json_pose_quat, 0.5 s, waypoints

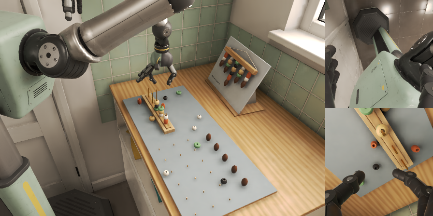R 446 -389 145, 0 0 -100, -21 98 0, 44, tips 0 -32 145, 23 99 133, 0 30 146, -23 101 131. L 227 -168 481, -22 3 -98, -82 -55 16, 126, tips 0 76 145, 23 -74 147, 0 -74 147, -23 -74 147. Camera -411 -705 728, 73 27 -63, 35 -94 1
{"right": {"position": [0.446, -0.389, 0.145], "rotation": [0.001, -0.104, 0.995, 0.002], "gripper": 0.044, "thumb": [0.000, -0.032, 0.145], "index": [0.023, 0.099, 0.133], "middle": [0.000, 0.030, 0.146], "ring": [-0.023, 0.101, 0.131]}, "left": {"position": [0.227, -0.168, 0.481], "rotation": [0.039, 0.874, -0.474, -0.103], "gripper": 0.126, "thumb": [0.000, 0.076, 0.145], "index": [0.023, -0.074, 0.147], "middle": [0.000, -0.074, 0.147], "ring": [-0.023, -0.074, 0.147]}}

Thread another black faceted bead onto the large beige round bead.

{"right": {"position": [0.491, -0.388, 0.103], "rotation": [0.002, 0.072, 0.997, -0.017], "gripper": 0.043, "index": [0.023, 0.103, 0.128], "ring": [-0.023, 0.103, 0.129]}, "left": {"position": [0.227, -0.169, 0.481]}}
